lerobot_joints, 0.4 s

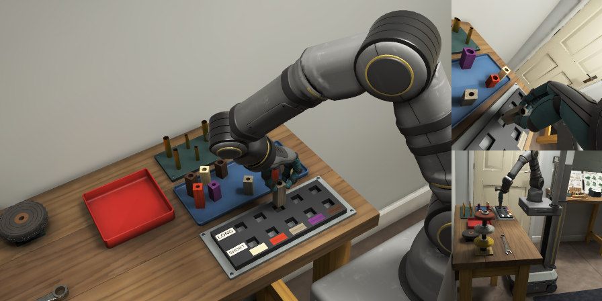R joints -35 21 -1 114 -32 70 141, 380 102 909, 0 0 -100, 2 -100 0, 14, tips 13 25 104, 20 52 105, 5 51 105. Torso joints 539. Base. Camera -247 513 1673, 67 -33 -67, -50 -86 -8
{"j1.pos": -34.6, "j2.pos": 20.9, "j3.pos": -0.5, "j4.pos": 114.2, "j5.pos": -32.4, "j6.pos": 70.4, "j7.pos": 140.9, "grip.pos": 18, "thumb_x.pos": 13.0, "thumb_y.pos": 24.5, "thumb_z.pos": 104.4, "index_x.pos": 20.0, "index_y.pos": 51.6, "index_z.pos": 105.1, "middle_x.pos": 4.9, "middle_y.pos": 51.1, "middle_z.pos": 105.3, "t1.pos": 539.5, "forward.pos": 0.0, "left.pos": 0.0, "turn_left.pos": 0.0}

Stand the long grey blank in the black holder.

{"j1.pos": -34.7, "j2.pos": 21.9, "j3.pos": -0.5, "j4.pos": 114.2, "j5.pos": -32.4, "j6.pos": 69.9, "j7.pos": 141.3, "grip.pos": 0, "thumb_x.pos": 13.9, "thumb_y.pos": 38.3, "thumb_z.pos": 100.5, "index_x.pos": 19.0, "index_y.pos": 45.1, "index_z.pos": 103.1, "middle_x.pos": 4.6, "middle_y.pos": 43.8, "middle_z.pos": 102.3, "t1.pos": 539.5, "forward.pos": 0.1, "left.pos": 0.0, "turn_left.pos": 0.0}
